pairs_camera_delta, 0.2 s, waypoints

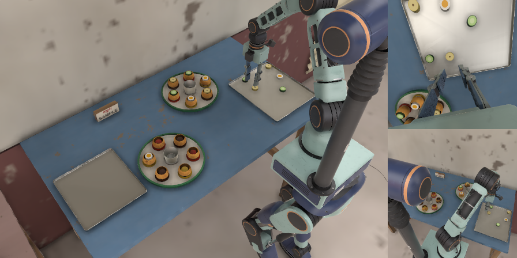R 263 -227 1713, 1 67 74, 68 54 -50, 40. Base. Camera 1217, -1 -67 -75

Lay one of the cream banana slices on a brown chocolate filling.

position x=+22 y=-4 z=+24 rotation rx=-0.1 ry=-0.3 rz=-0.4 | base forward=+0 left=+0 turn_left=+0.0
